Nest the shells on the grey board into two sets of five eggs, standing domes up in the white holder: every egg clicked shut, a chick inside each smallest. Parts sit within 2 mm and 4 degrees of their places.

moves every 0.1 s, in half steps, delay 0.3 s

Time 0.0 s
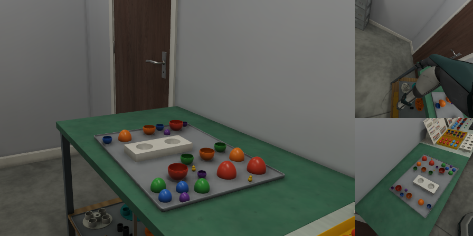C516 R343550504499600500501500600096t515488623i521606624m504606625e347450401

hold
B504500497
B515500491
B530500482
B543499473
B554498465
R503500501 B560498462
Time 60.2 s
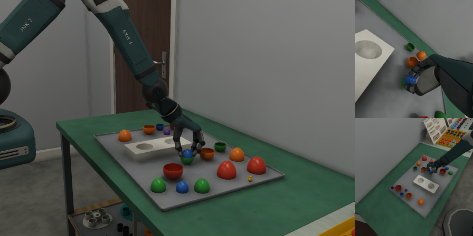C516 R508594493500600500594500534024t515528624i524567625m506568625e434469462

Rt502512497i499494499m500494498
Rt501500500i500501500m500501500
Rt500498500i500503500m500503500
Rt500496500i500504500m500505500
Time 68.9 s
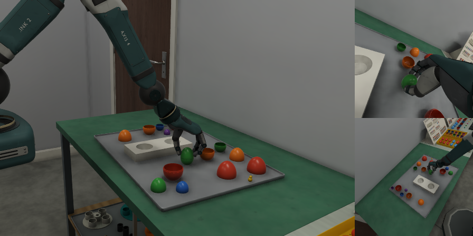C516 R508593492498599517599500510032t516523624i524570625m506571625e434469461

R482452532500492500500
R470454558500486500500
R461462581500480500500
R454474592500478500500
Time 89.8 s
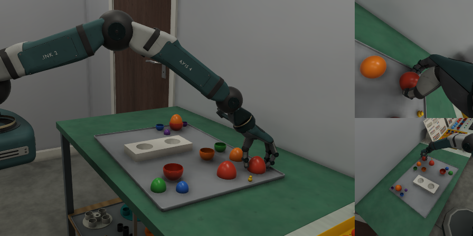C516 R562596485500600500598500521048t515515624i524578626m506578625e459500460

R454440569500488500500
R444452584500484500500
R441466591500482500500
R439474595500482500500
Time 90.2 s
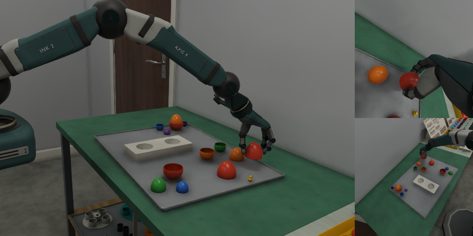C516 R557585491500600500597500524047t515515624i524577626m507578625e453490462

R437482596501482502500
R437488599499482503500
R435492600499482503500
R435496600500482500500
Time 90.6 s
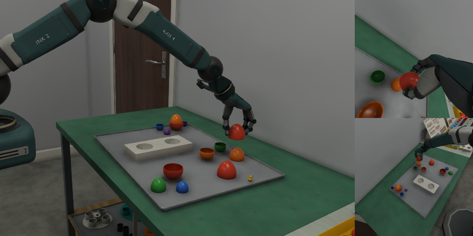C516 R545578510501600500593499536047t515515624i524577626m507578625e445483469

R435498600500480500500
R435500600500480500500
R435500600500482500500
R433500601501482502500
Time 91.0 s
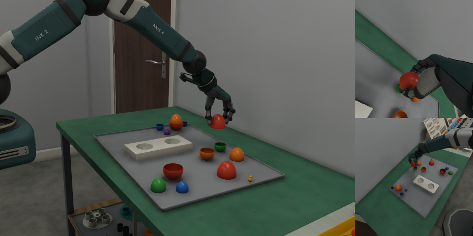C516 R531576529500600500588500548047t515515624i524577626m507578625e440480476

R433500601500482500500t502510499
R435500600500480500500
R435502597500480500500
R436502594500482500500
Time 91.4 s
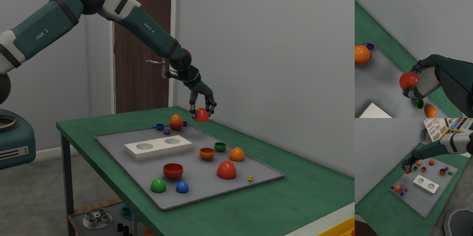C516 R518576549500600500580500560047t515515624i524577626m507578625e435481484

R442504585500484500500
R452510570500488500500
R465516550501492502500
R480516532502496499500
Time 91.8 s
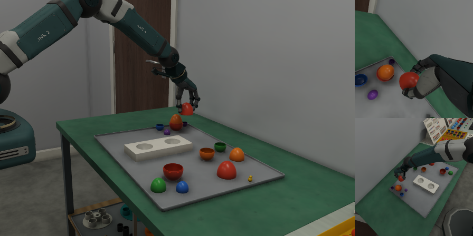C516 R505577568500600499571500571047t516515624i524577626m507578625e431483492

R488514515502498499500
R496506505
hold
R500500500500500500500
